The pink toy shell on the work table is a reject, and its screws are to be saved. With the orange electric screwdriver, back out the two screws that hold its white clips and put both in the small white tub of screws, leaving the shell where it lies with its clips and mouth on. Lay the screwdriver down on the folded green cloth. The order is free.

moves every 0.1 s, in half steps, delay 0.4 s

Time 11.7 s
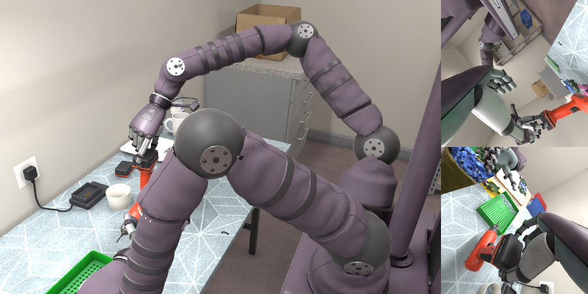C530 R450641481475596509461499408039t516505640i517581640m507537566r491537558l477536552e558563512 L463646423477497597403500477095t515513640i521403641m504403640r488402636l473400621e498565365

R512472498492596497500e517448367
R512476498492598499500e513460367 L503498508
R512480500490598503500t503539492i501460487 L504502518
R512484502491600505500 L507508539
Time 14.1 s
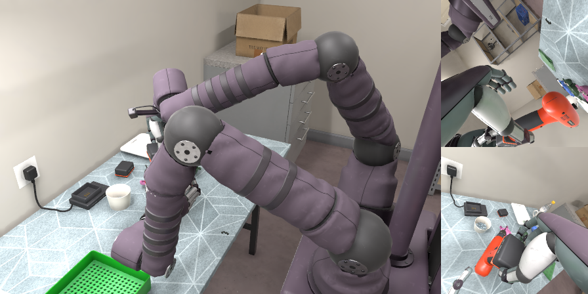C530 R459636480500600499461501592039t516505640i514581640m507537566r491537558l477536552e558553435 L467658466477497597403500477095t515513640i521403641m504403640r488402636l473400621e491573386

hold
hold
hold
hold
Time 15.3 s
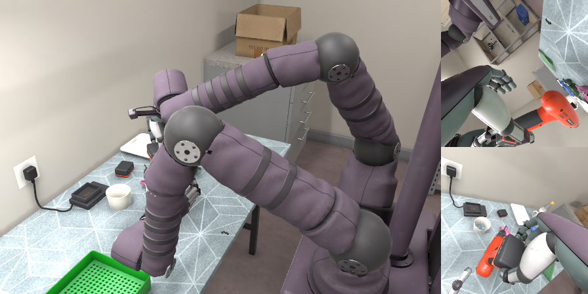C530 R459635480500600500461500592039t513505640i514581640m507537566r491537558l477536552e558554434 L467658466477497597403500477095t515513640i521403641m504403640r488402636l473400621e491573386

L468502579
L467502587
L465502587
L466502583500500500500
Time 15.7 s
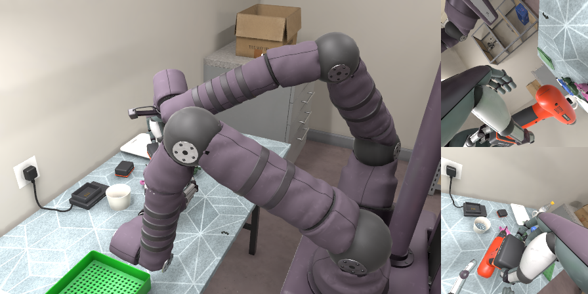C530 R459635480500600500461500592039t513505640i514581640m507537566r491537558l477536552e558554434 L465658471477497597403500477095t515513640i521403641m504403640r488402636l473400621e491575388

L470504577
L473506568
L479506555
L485506542
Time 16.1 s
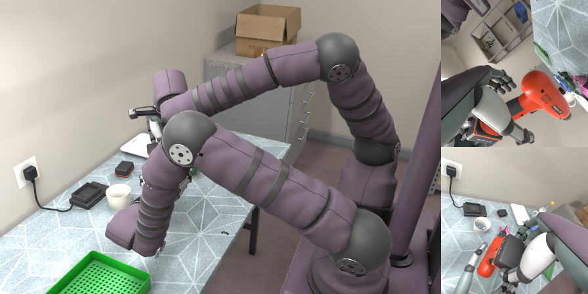C530 R459635480500600500461500592039t513505640i514581640m507537566r491537558l477536552e558554434 L459659484477497597403500477095t515513640i521403641m504403640r488402636l473400621e489579395

L490504530
L495504521
L496500515
hold
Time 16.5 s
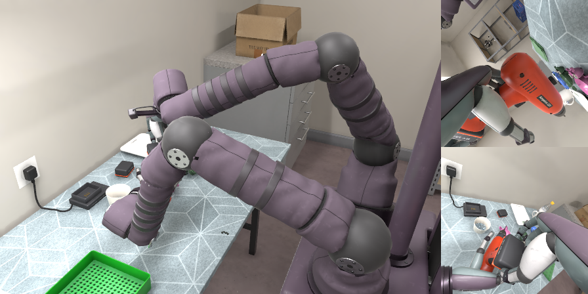C530 R459635480500600500461500592039t513505640i514581640m507537566r491537558l477536552e558554434 L455660494478497597403500478095t515513640i521403641m504403640r488402636l473400621e488585400

hold
Rt503538493
hold
hold
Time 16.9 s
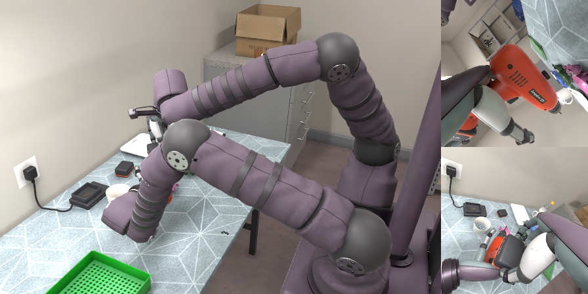C530 R459635480500600500461500592039t513505640i514581640m507537566r491537558l477536552e558554434 L454661497477497597403500477095t515513640i521403641m504403640r488402636l473400621e488587403

Lt502487500i500513500m500513500r500513500l499504500
Lt502486500i501517500m500513501r498516500l499515504
Li504511502m498509503r495513502l495516504
Li502516499m500516496r498517497l495516503
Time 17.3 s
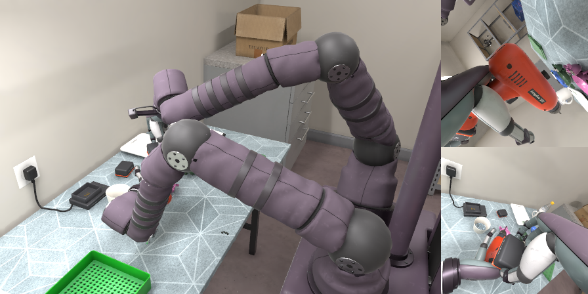C530 R459635480500600501461500592039t513505640i514581640m507537566r491537558l477536552e558554434 L453661498477497597403500477095t515513640i521403641m504403640r488402636l473400621e488587403

Li501516498m501517496r500516497l496516501
Li499517497m501516496r503516496l497516500
Li499513498m501515494r503515495l498516499
Li498512498m500515493r502515494l500516498
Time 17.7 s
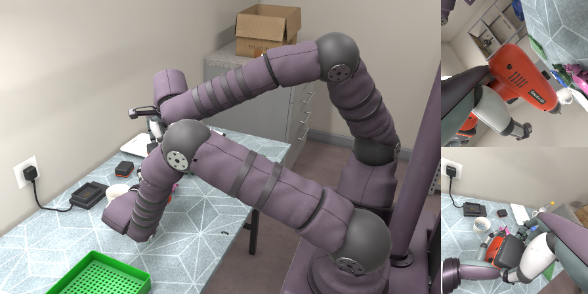C530 R459635480500600501461500592039t513505640i514581640m507537566r491537558l477536552e558554434 L453661498477497597403500477068t517500640i524418642m503415643r484418637l469415625e488587403

Li498512498m500514493r502514493l501515497
Li498512497m500513492r502513492l502515496
Li499512496m501513491r502513492l503514495
Li499512496m501512491r501512491l504513494
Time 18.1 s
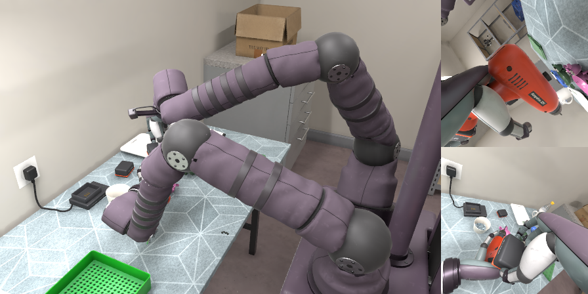C530 R459635480500600500461500592039t514505640i514581640m507537566r491537558l477536552e558554434 L453661498477497597403500477046t517499640i523439639m505438635r487440631l465435624e488587403

Lm500511490r501511490l506512494
Lm499510489r502510490l506511493
Lm498510489r502509489l505511492
Lm501509488r501509489l504510492
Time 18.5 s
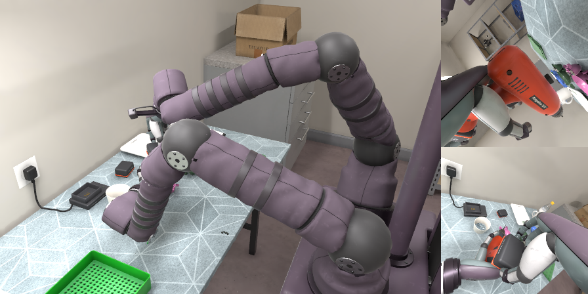C530 R459635480500600500461500592039t514505640i514581640m507537566r491537558l477536552e558554434 L453661498477497597403499477029t517499640i521454635m505456624r489457621l468454619e488587403

Lm501508488r501508489l503510491
Lt499499500m501507488r501507488l503508492
Lt496497500m500506488r501506488
Lt494496500m500505488r501505488
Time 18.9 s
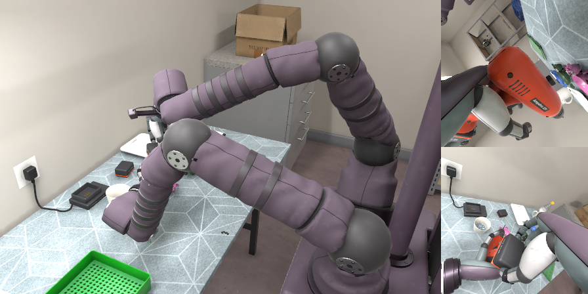C530 R459636480500600500461500592039t515505640i514581640m507537566r491537558l477536552e558554434 L453661498477497597403499477020t517499640i520460633m504469610r491470607l475468610e488587403

Lt493496500m500504488r500504488
Lt493498499m501502489r500503488
Lt495500499m500500492r500502489
R504494501
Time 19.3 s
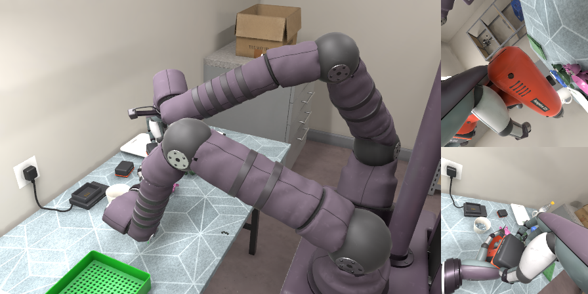C530 R459636480500600500461500592039t516505640i514581640m507537566r491537558l477536552e558554434 L454661498477497597403499477013t515498640i520460633m505478594r493480591l478477602e488587403

hold
Lt502503501m500498494r500498494
Lt503504501
Lt504504502
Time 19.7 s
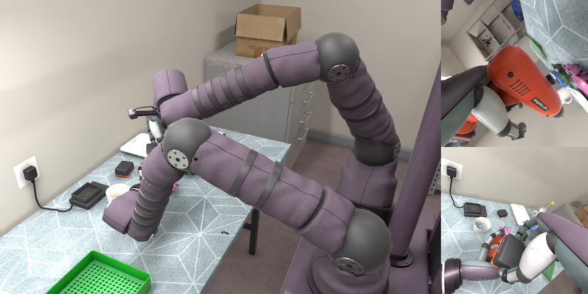C530 R459636480500600500461500592039t515505640i514581640m507537566r491537558l477536552e558554434 L454661498477497597403499477010t507496639i520460633m506481583r493483577l478477602e488587403

Lt504502501
Lt504498500
Lt503495498r500500499
Rt499538493
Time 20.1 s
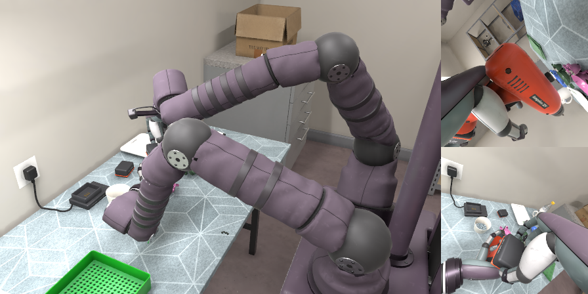C530 R459636480500600500460500592039t515505640i514581640m507537566r491537558l477536552e558554434 L454661498477497597403499477015t509500640i520460633m506480580r493482572l478477602e488587403

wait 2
Lt500495501m500497496r500497497l499497499
Lt501484500m500497495l501503494
Lt501486501
Lt501490500
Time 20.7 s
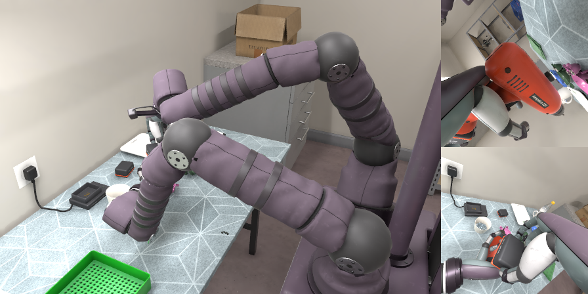C530 R459636480500600500460500592039t515505640i514581640m507537566r491537558l477536552e558554434 L454661498477497597403498477011t513496638i520460633m506480580r493482571l478477602e488587403

Lt500496500l501502499
Lt500495499l500501500
Lt500494499r499498499
hold
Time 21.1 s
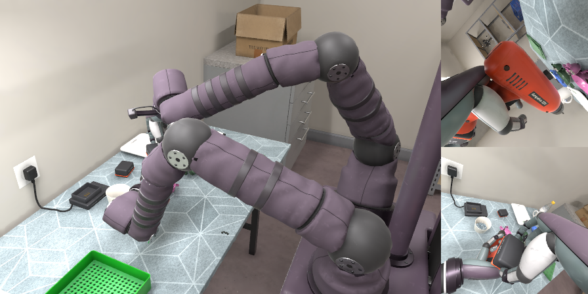C530 R459636479500600500461500592039t515505640i514581641m507537566r491537558l477536552e558554434 L454661498477497597403498476000t514483639i520460633m506478578r493480570l479478597e488587403

hold
R502494500502500502500
hold
hold
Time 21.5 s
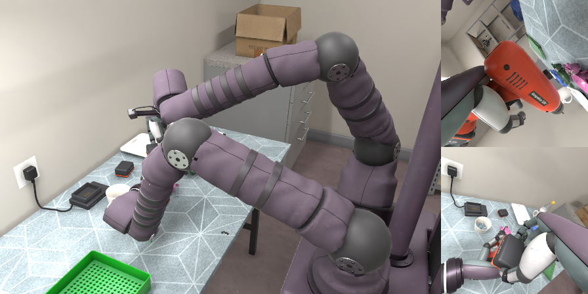C530 R459636479500600500461500592039t515505640i514581641m507537566r491537558l477536552e558554434 L454661498476497597403498476000t515477639i520460633m506478578r493480570l478478598e488586403

R504492501
R504492503502500500500
R504498503500500500500t499525497i503472494
Rt500506500i501493500
Rt500498500i500501500
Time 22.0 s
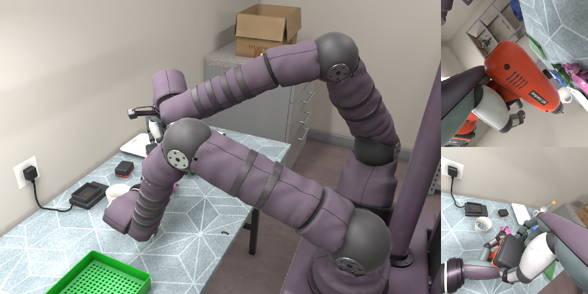C530 R459636479500600499461501592039t515505640i514581641m507537566r491537558l477536552e558554434 L454661498477497597403498476000t515475638i520460633m506478578r492480570l478478598e488587403

R504496501t500496500i499503499
Rt499492500i499505499m500500501r500499501l500499501
Rt500486499i500512499m500499507r500498506l500498505 Ll500501499
Rt500489500i501509500m500497509r500498506l501496507 Lm500499498l500501498
Ri501504500m500498509r500498507l501497507 L502494502t500498500m500498498l500501497
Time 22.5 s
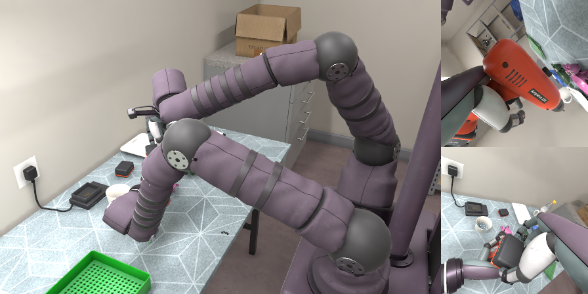C530 R458636479500600498461501592041t516504640i515584641m507537566r491537558l477536552e558554435 L454661498476497597403498476000t515475638i520460633m506478577r492479569l478478598e488587403

Rt500499500m499500507r500498506l500498505
Rr500498505l500500503 Lm500498498l500501498
Rr500499503l500500502 Lm500498497l500501498
Rm500500501
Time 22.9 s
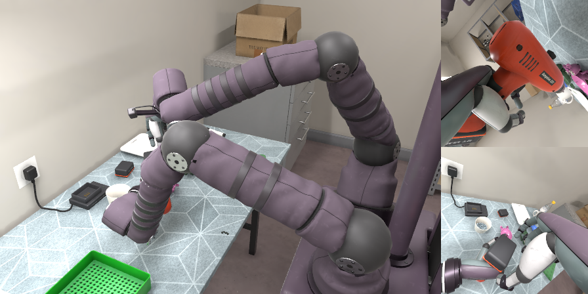C530 R459636479500600499461501592059t515491639i515595640m507535572r491535563l478534557e558553435 L453661498477496597403499477000t515475638i520460633m506477575r492480570l478479597e487588403

Rr500500501
hold
hold
Lt512501500m500497496r500497496l501500496
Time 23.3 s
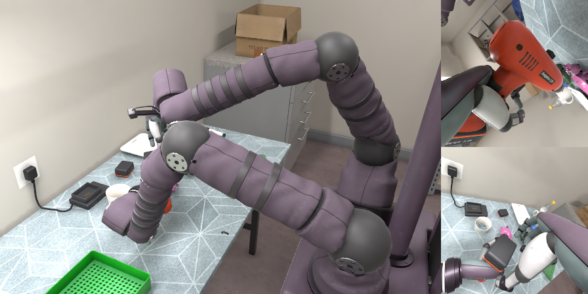C530 R459636479500600499461501592059t515490639i515594640m506535579r491532570l478532562e558553435 L453661498477496597403500477000t515474638i520460633m506476574r492479570l478480594e487588403

Lt514501500r500497495l503503492
Lt513501500m499497496
Lt508500500l502502497
hold
Lt503500499m500496497l501501500
Lt501500499
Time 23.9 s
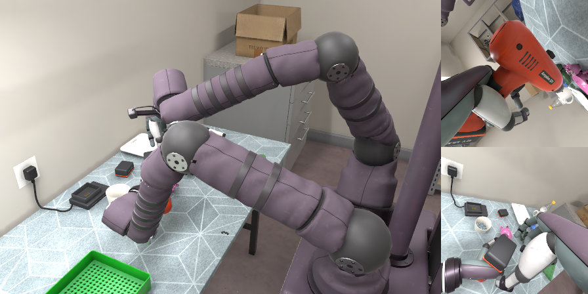C530 R459636479500600499461501592059t515490639i515594640m506535579r491532570l478532562e558553435 L453661498477496597403500477000t527475638i520460633m506476573r493479569l479481589e487588403

Lt499500500m500496498l502501499
Lt498497500r500497497
Lt511495498l501501498
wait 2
Lt513499497m500497496r498496497l501502493
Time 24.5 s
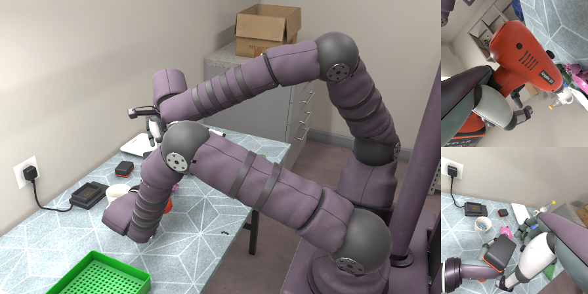C530 R459636479500600499461501592059t515490639i515594640m506535579r491532570l478532562e558553435 L453661498477496597403500477000t532475638i520460633m506476573r493479568l481481590e487588403

Lt513499497l502505489
Lt512499497r498496497
Lt509498497l502504494
Lt507498497l502502497
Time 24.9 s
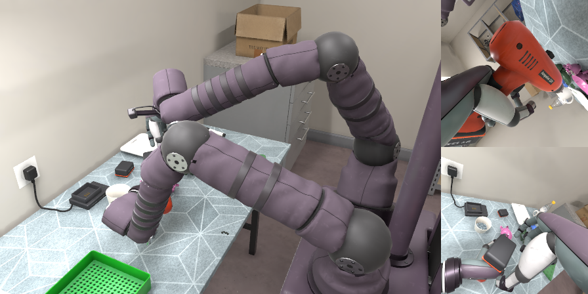C530 R459636479500600499461501592059t515490639i515594640m506535579r491532570l478532562e558553435 L453661498477496597403499477000t544471636i520460633m506476574r493479568l481481589e487588403

Lt506497497m500495498r499496498
Lm500495499l503502497
hold
hold
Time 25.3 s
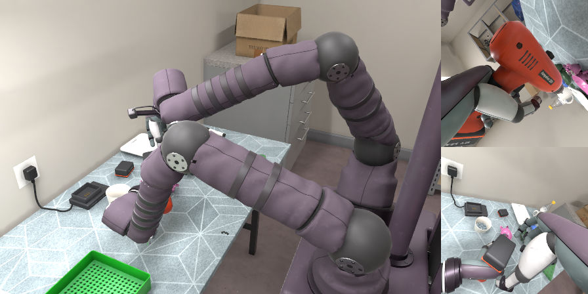C530 R459636479500600499461501592059t515490639i515594640m506535579r491532570l478532562e558553435 L453661498477496597403500477000t559469632i520460633m506476573r492479568l482483582e487588403

Lt511497495m500497496r500496496
Lt511497494m500497495
Lt511497494r500497496
Lt508498495m499497495
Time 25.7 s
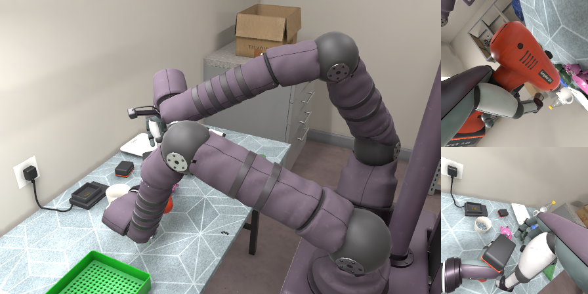C530 R459636479500600499461501592059t515490639i515594640m506535579r491532570l478532562e558553435 L453661498477496597403499477000t564468629i520460633m506475574r492479569l483483583e487588403

Lt508497495
Lt512496492m499496496r498496497l497497499
Lm499496497r498496498l498500496
Lt512496491r497496498
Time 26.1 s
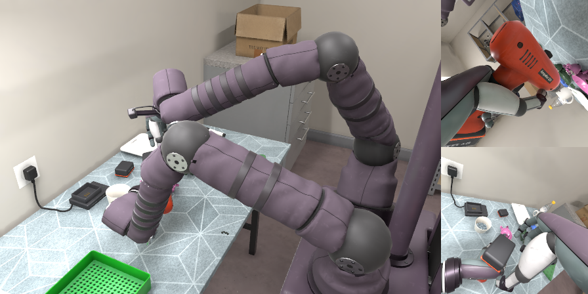C530 R459636479500600499461501592059t515490639i515594640m506535579r491532570l478532562e558553435 L453661498477496597403499477000t573466625i520460633m506476573r493480568l484484582e487588403

Lt513496491m499496498l501502496
Lt513495490m499496497
hold
Lt513495490m499497496
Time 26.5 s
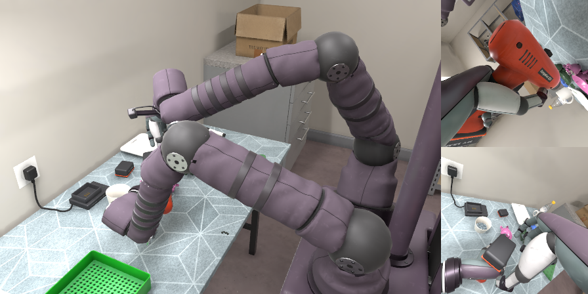C530 R459636479500600499461501592059t515490639i515594640m506535579r491532570l478532562e558553435 L453661498477496597403499477000t576465623i520460633m506475573r492479569l481482580e487588403

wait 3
L502494500498498502500
L500492500501494506500
L496490503502486514500
L494488503505480520500
L492484503507474523500
